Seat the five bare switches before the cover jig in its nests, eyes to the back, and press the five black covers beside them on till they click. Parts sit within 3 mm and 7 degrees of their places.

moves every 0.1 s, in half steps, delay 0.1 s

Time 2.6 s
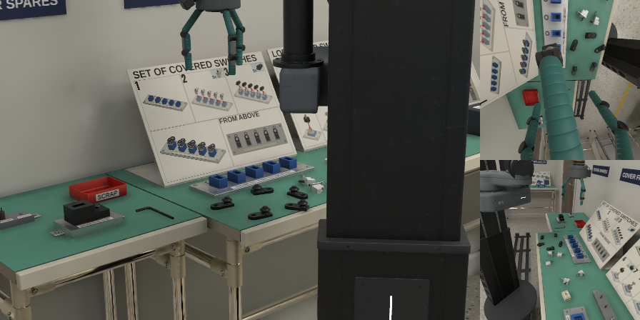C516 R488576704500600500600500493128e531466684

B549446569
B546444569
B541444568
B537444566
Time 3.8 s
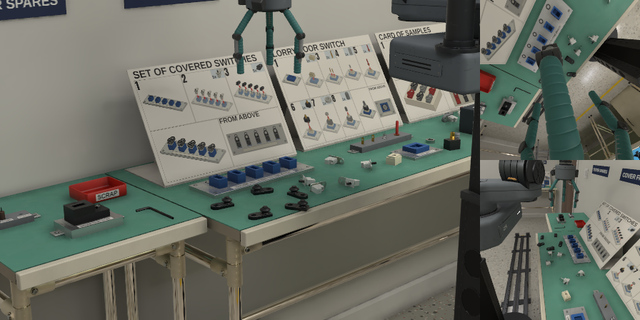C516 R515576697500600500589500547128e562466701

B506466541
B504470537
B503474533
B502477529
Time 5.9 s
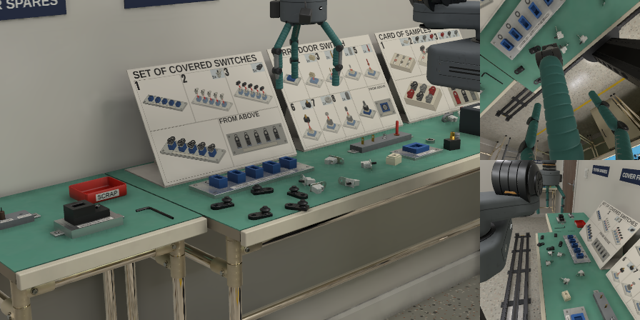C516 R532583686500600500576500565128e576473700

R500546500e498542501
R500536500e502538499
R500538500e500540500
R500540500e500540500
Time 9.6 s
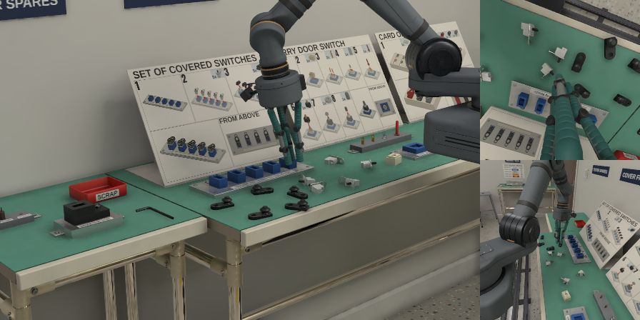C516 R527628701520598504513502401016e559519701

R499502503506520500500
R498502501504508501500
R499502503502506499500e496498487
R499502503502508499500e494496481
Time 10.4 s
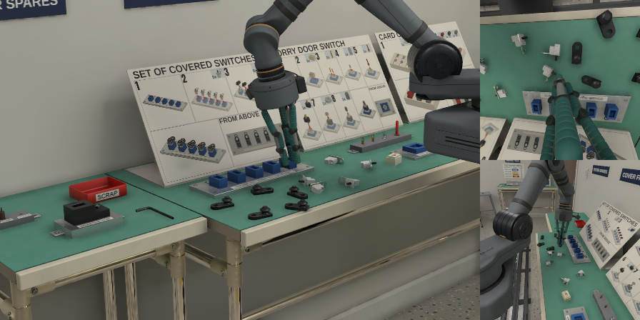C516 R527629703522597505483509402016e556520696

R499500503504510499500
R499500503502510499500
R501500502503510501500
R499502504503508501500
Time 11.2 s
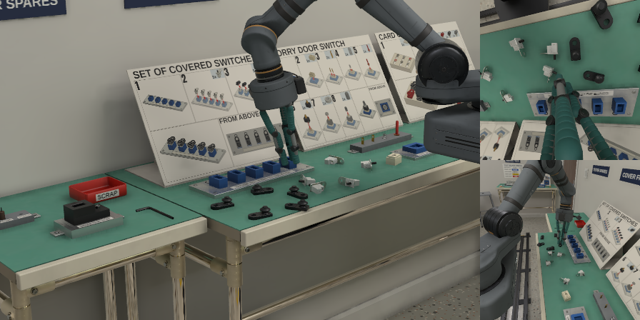C516 R526629704523597505473511404016e556522693

hold
R506518500
R511538503
R513544502
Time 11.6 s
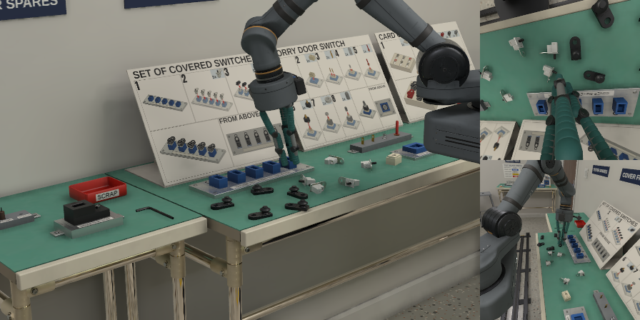C516 R527631704523597506473512405016e556523692

R511542503
R509538503
R507530502
R504516501
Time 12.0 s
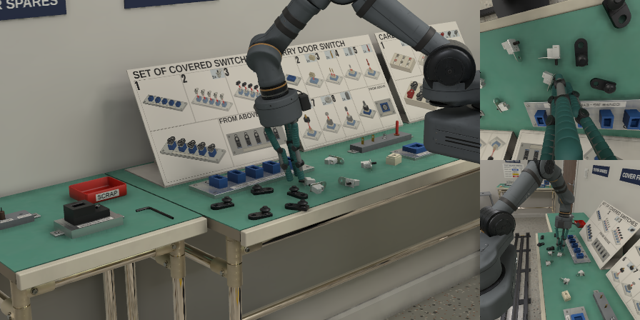C516 R530640705524597505473512405016e554528690

R503508501
hold
hold
R499500498500500500484
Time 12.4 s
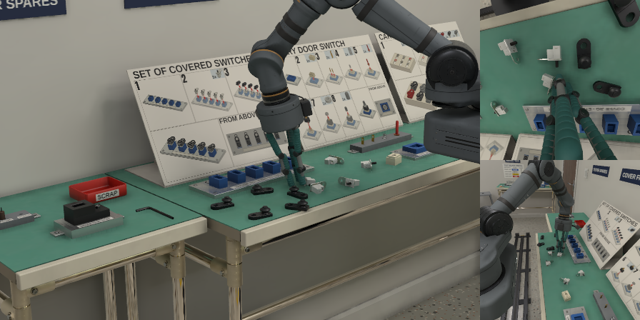C516 R530642705523597506473512405016e554529690

hold
hold
hold
hold
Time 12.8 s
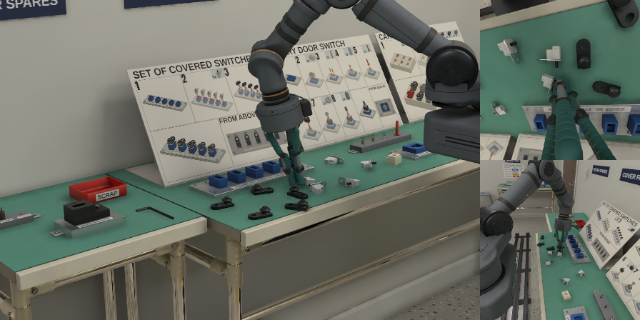C516 R530643705523597506473512405008e554529690

hold
hold
hold
hold
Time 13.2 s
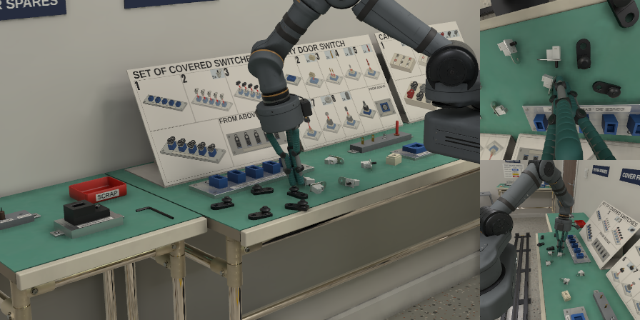C516 R530643705523597506473512405006e554529690

hold
R496482501
R489462499497498505500
R465446495483492520500
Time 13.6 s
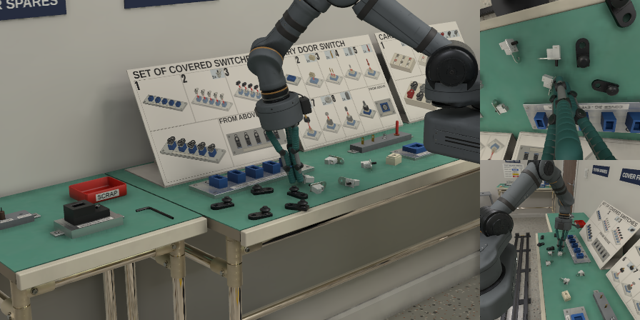C516 R529638705522597505473511404006e556527690

R443440491469486535500
R428450492462482546500e542468539
R422462491463480550500
R421472490468482550500
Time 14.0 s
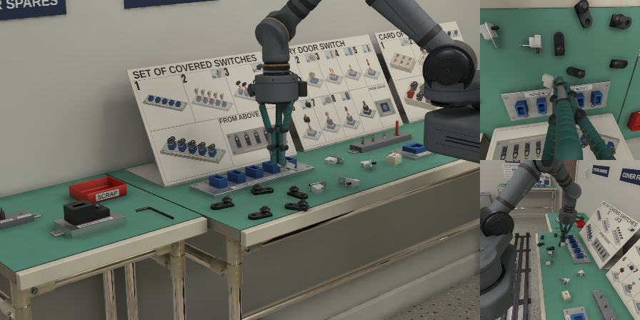C516 R517629703496599485484485402006e563520695

R424478491470484550500
R429482493472486551500
R429484493475486552500
R431488493477488553500
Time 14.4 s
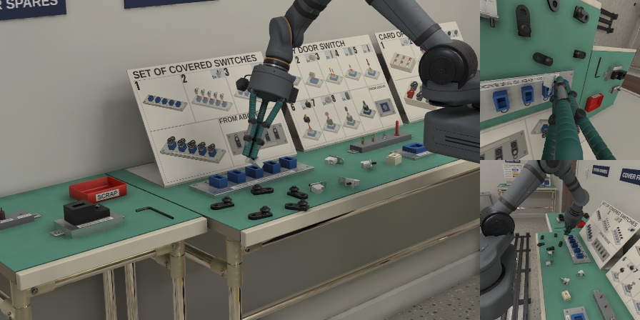C516 R499624700462584461509462408006e565522706

R433494494479490553500
R439498494481492552500e490564535
R448504496484494547500
R466508498489496533500
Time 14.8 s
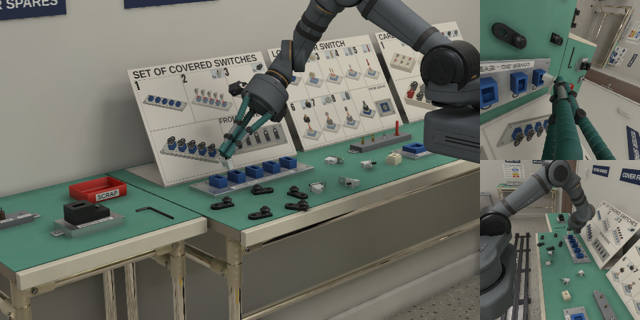C516 R487623699441562449529457415006e563531712

R482512502495500518500
R492512501
R499510498499500503500
R500506500
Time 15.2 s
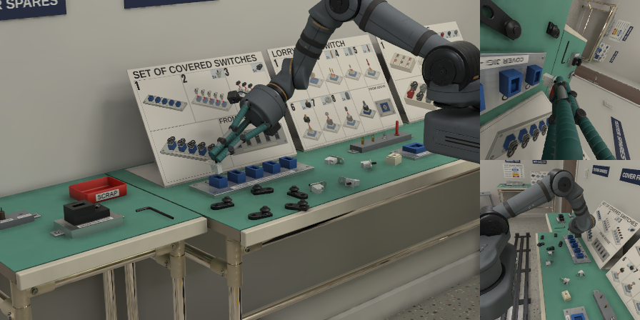C516 R484625699434553446535458416006e561539715

hold
R500502500
hold
hold
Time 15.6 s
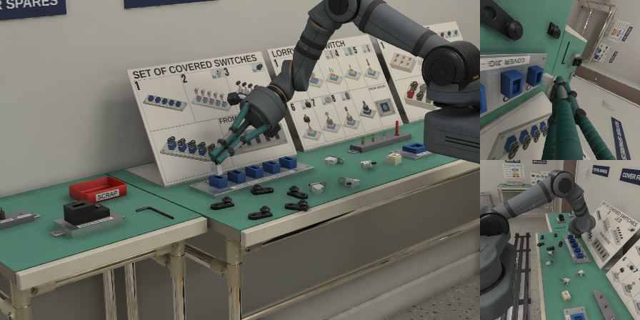C516 R484626699435553446535458417006e560540716

hold
R501500502502502499500
R504502505503506501500
R504504505503506503500
R503506503501504504500
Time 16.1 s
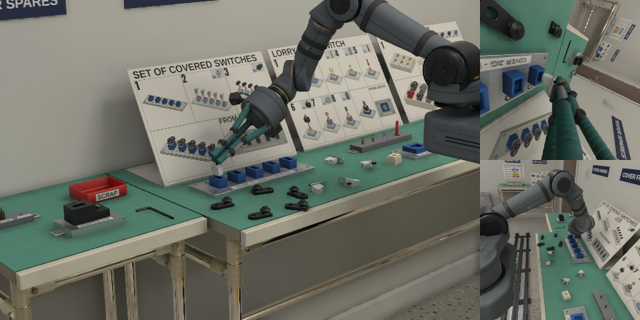C516 R484626700432553449533459415006e561540715

R501506502
R501506502500502500500
R500506500
R499508498
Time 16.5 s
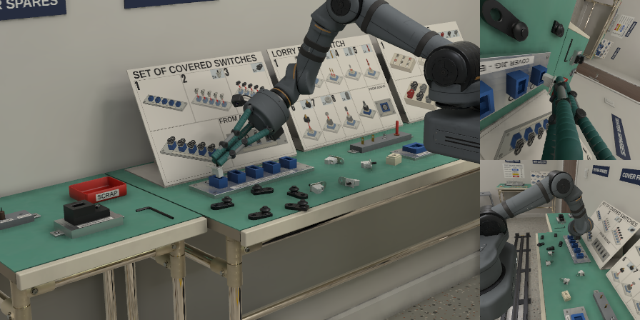C516 R484628700431552450532460414006e562541715

R497508499499500503500
R501508502494500506500
R505506503491500511500
R505508503489500512500
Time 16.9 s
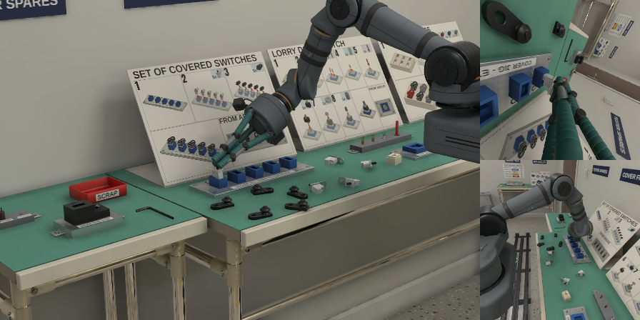C516 R485629700430549448533458415006e561543716

R505508503491500511500
R503510503492498509500
R503508503492500509510
R503504501494500506500
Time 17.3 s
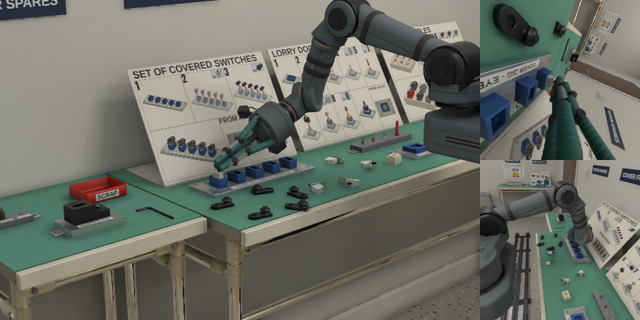C516 R485631701427540445537456418006e561550720

hold
hold
hold
hold
R512492511505498503500
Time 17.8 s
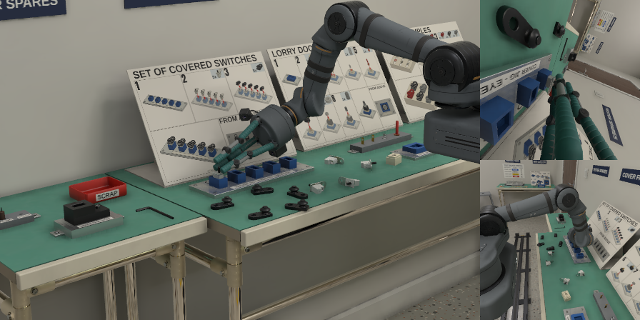C516 R486631701426537444538455419016e561552722

R528484522514494506500
R548482537535484512500
R563486545557472520500
R566492550569462524500
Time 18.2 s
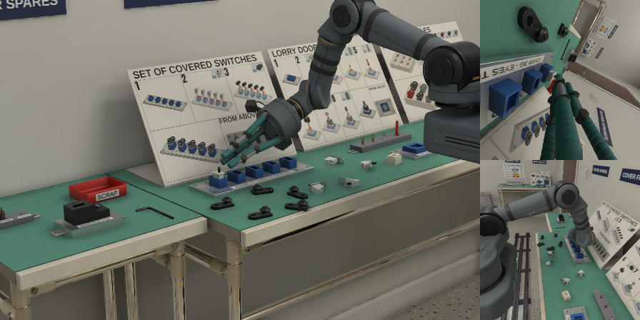C516 R493628707428543446547474416016e568544724

R569496551573456525500e546466498
R569500551571452524500
R569500551568448522500
R567502552567446520500
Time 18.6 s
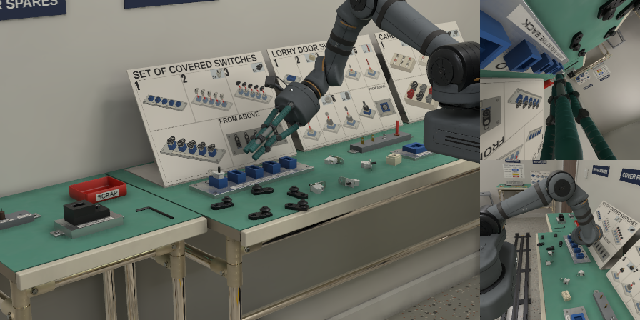C516 R507627717434556450570521432016e576539724

R568502554566444521500
R567504552563440520500
R567504552562436516500
R565504553559434515500
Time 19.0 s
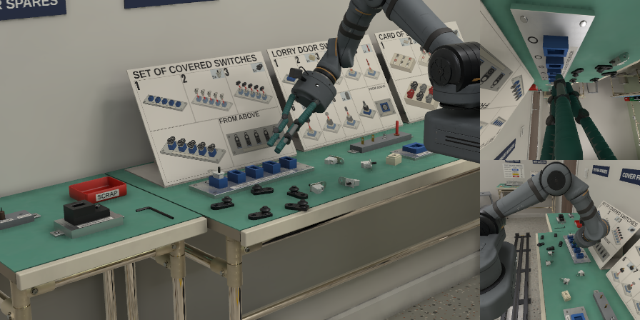C516 R523628729446572457582557493016e584532724

R565504551555432514500e522492497
R565504551552430511500
R564504549551428509500
R561504548549426508500
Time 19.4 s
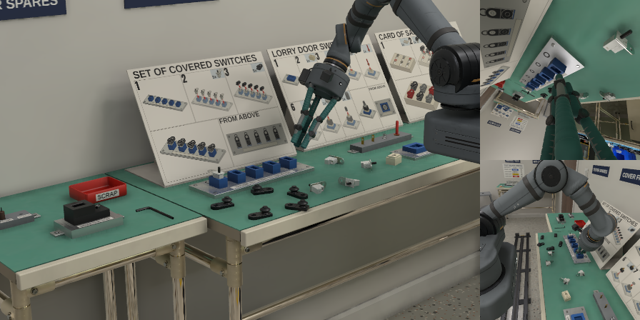C516 R538628740458584465563555556016e589529724

R559504546544424507500
R559506546541422504500
R558506544539422502500
R553504542535424499500
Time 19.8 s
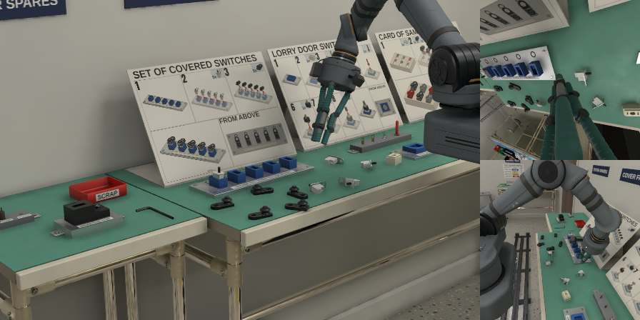C516 R551629750472592474515531594016e591527724

R550502539530428497500
R539502531520448498500
R528502522510472499500e508506504
R517500513
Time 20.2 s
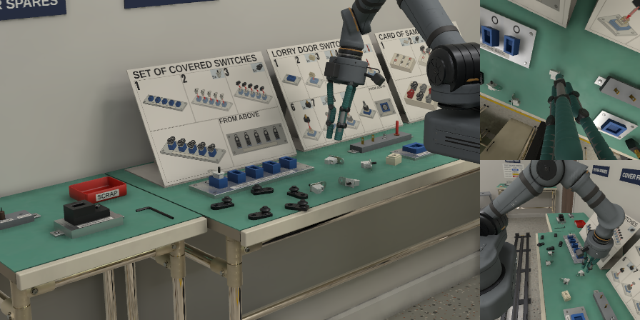C516 R561630757482597482471513595016e592526724

R505500503501498497500
hold
hold
R497516497
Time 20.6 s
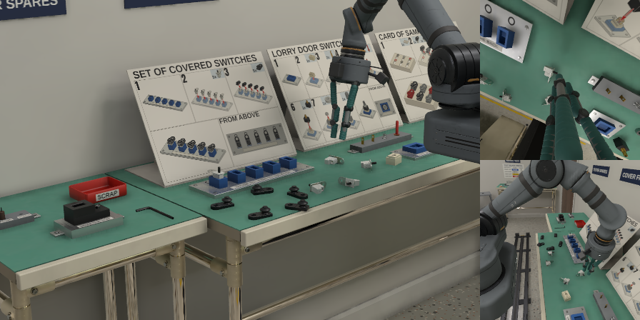C516 R562630758484597482469512594016e592527724

R496534493
R493544490
R493542492
R496536493
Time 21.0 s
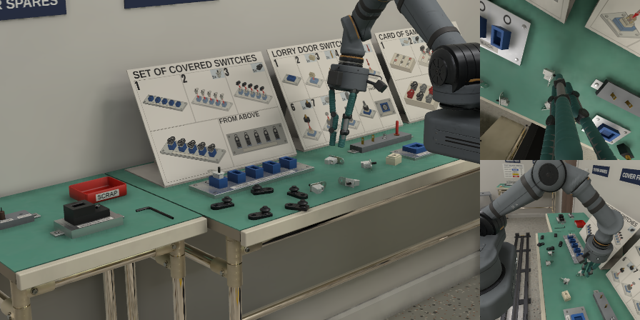C516 R561636757484597482469512594016e591530725

R496528495
R497516497
R497508499
hold
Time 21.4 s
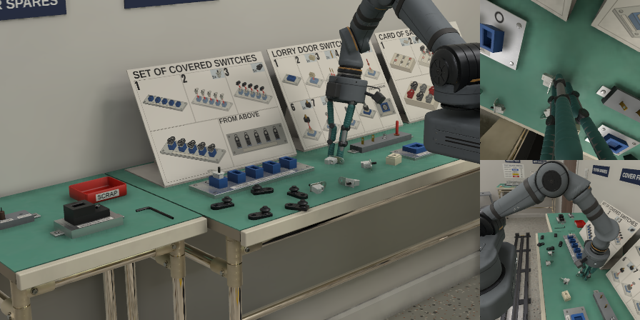C516 R560642756484597482469512594016e590533727

R500500500
R500498500500500500484
R500500500
hold
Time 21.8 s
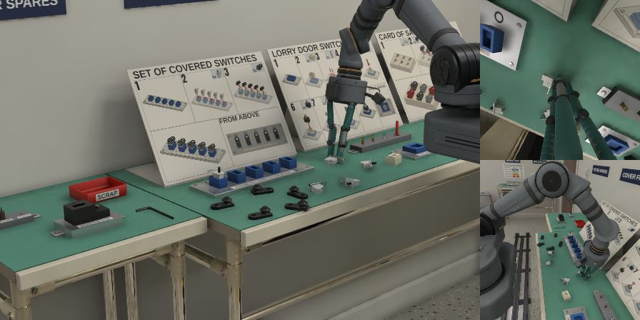C516 R560642756484597482469512594011e590533727

hold
hold
hold
hold
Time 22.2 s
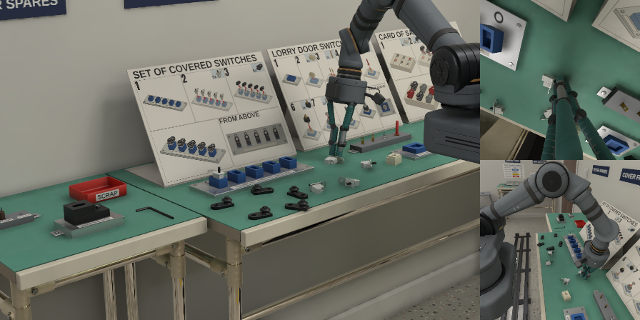C516 R560643756484597482469512594007e590533727

hold
hold
hold
R497484497500502500500
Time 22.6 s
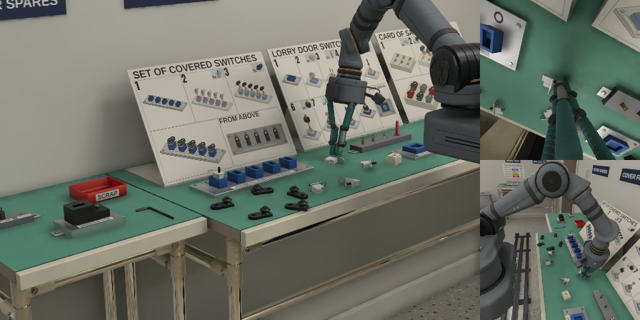C516 R560643756484597482469512594006e590533727

R489466493498508501500
R472456478487534500500
R455456464477560499500
R445464459472574496500
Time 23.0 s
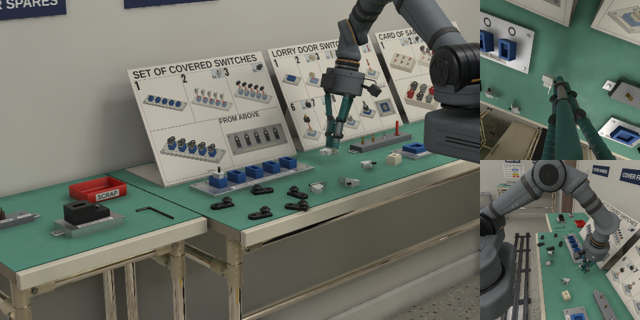C516 R554634752479596479494520598006e589528723

R442472458467578496500e494496487
R440478456465580495500e493506490
R440480456462578493500e491504492
R440484456462576491500
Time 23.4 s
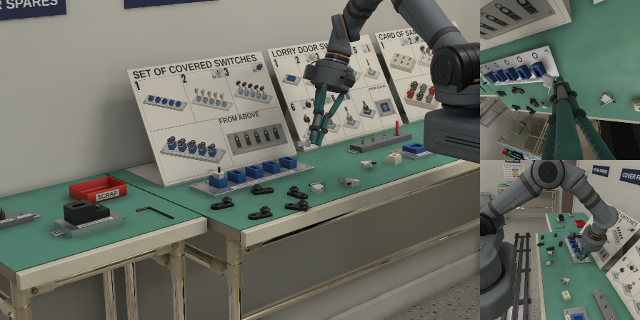C516 R541628742469590470550542576006e587528721

R440486456459574490500
R439486454456574489500
R440486456453572486500
R440488456451570484500
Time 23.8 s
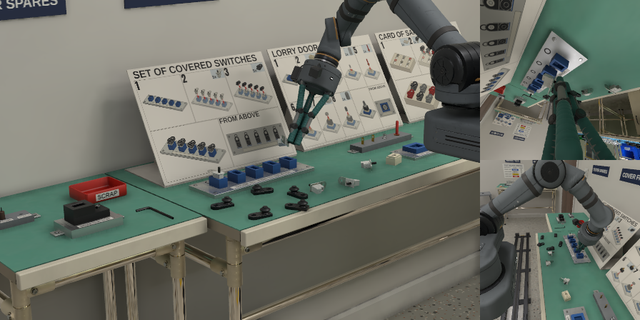C516 R529626734459584463580552529006e585528720

R440490456450570482500
R440492456448566481500
R442492456446564482500
R443494459445562480500
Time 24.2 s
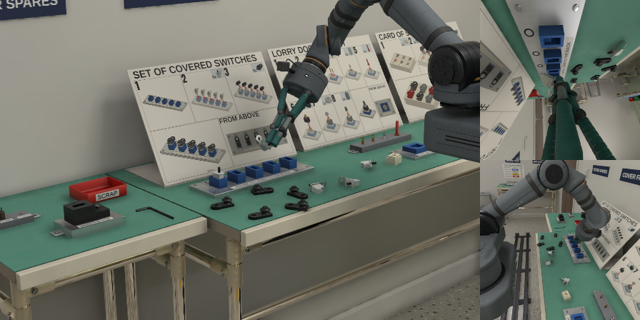C516 R514624723448573455584535459006e578531720

R445494459442560477500
R445496461440558475500e480522496
R448498462440556475500
R452500463440550475500
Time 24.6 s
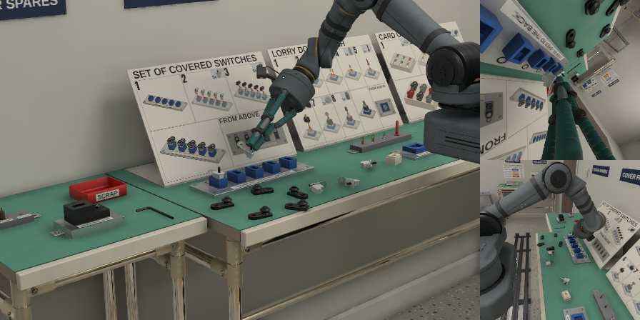C516 R502623714439561449559493420006e573535719

R457504470444544476500
R469508481458532482500
R483512487475518489500
R494510494490508495500
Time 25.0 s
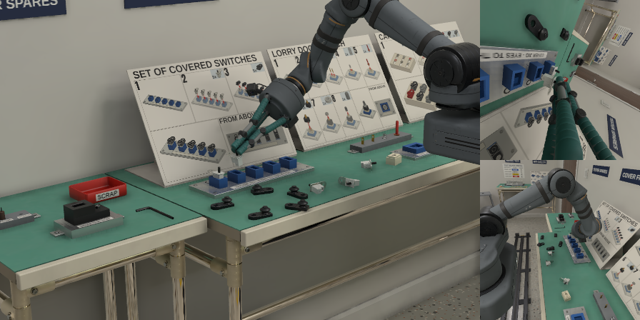C516 R495624709435554447536460416006e569538720

R497508499497502499500
R500506500
hold
hold
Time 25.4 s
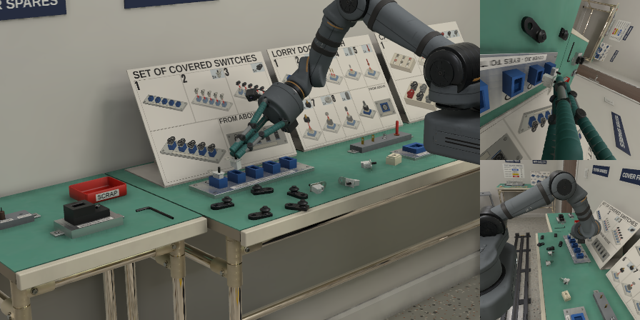C516 R495626709434553446534458416006e568540721

hold
R502504499501500502500
R502508499503502503500
R501508502
R501508502500502500500
R500508500
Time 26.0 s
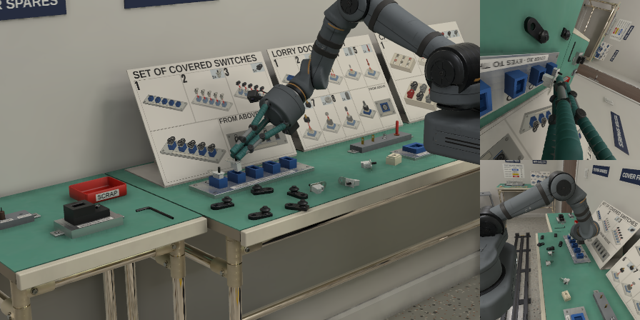C516 R495627709433553448534459415006e568541721

R497508499
R499508498499500503500
R503506501494500508500
R505506503491500511500
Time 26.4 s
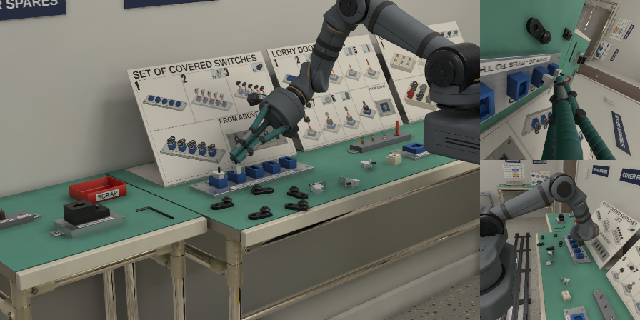C516 R495629709433552448534459415006e568542721

R505508503491500511500
R505508503491500511500
R503508503490500509500
R503508503492500509510
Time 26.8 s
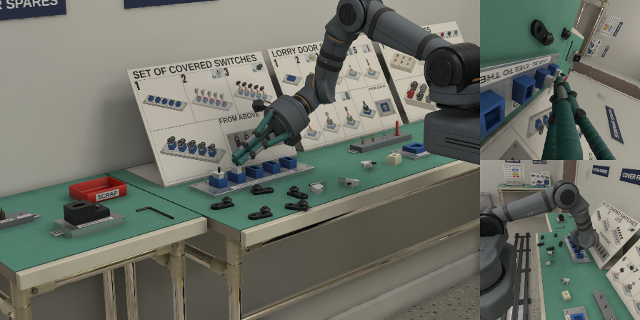C516 R496630709428541444538456419006e568550727

R503506503496500506500
R503504501499500503500
R500500500
hold
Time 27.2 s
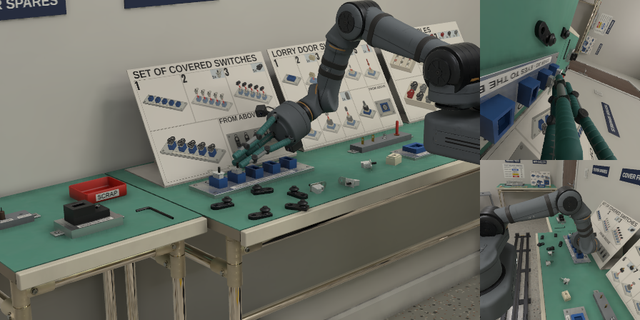C516 R497631710427537443540455420016e569553729

hold
R509492501
R520484504503500497500
R534482502511500488500
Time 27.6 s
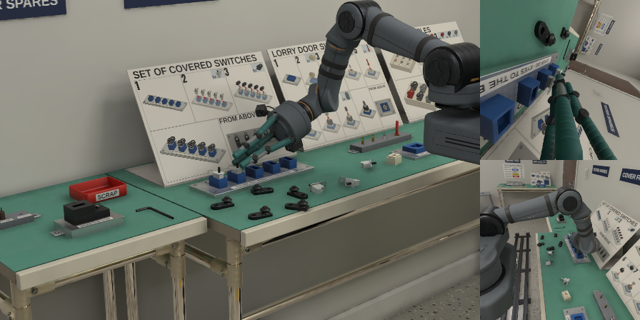C516 R497631710427537443540455420016e569552728

R545486496517500482500
R552490492522500478500
R553494487525498473500
R556496486526496471500
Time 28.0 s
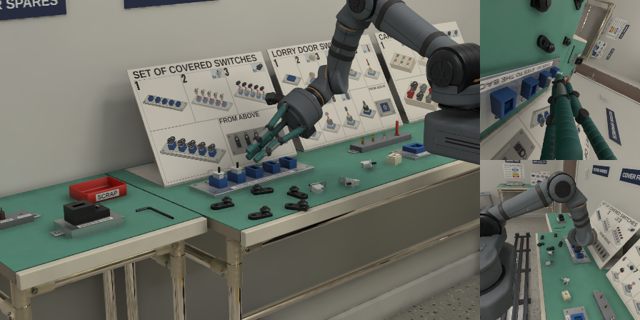C516 R508627709433555450533462414016e576534720

R558498486528496468500
R563500482529498466500
R565502481531498465500
R567504481534496462500
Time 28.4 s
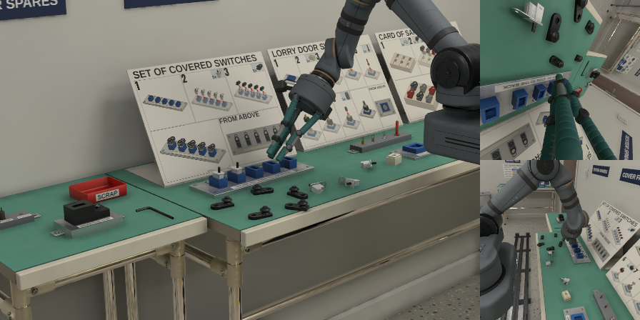C516 R519627706447575461527471408016e581523709

R569504480533496460500
R562504482531496465500
R554504485528496468500
R548504487526496469500
